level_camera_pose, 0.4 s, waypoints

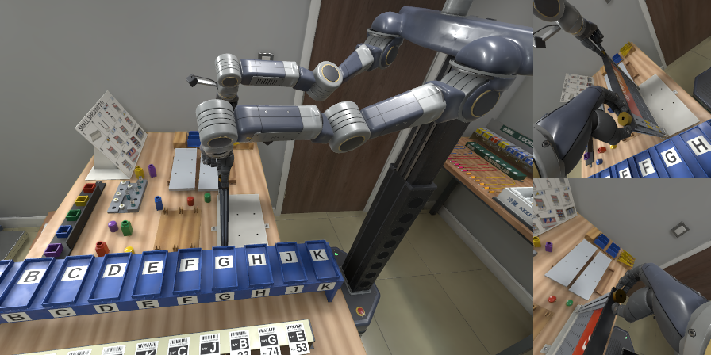R -117 420 847, 0 100 0, -16 0 99, 26, tips 15 26 125, 24 67 126, 6 67 126, -10 43 56, -22 42 51. L -69 420 532, 0 100 0, 16 0 -99, 25, tips 15 -26 125, 24 -66 126, 6 -66 125, -10 -43 56, -22 -42 50. Base. Camera 1610, 6 61 79, 100 -10 0
R471605462500600500484500599026t500500500i500500500m500500500r500500500l500500500 L483605383500600500516500401025t500500500i500500500m500500500r500500500l500500500 B500500500

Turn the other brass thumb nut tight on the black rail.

R471605462500600500484500599033t500497500i500504500m500504500r500499505l500498504 L482605383500600500516500401032t500503500i500497500m500496500r500501502l501501501
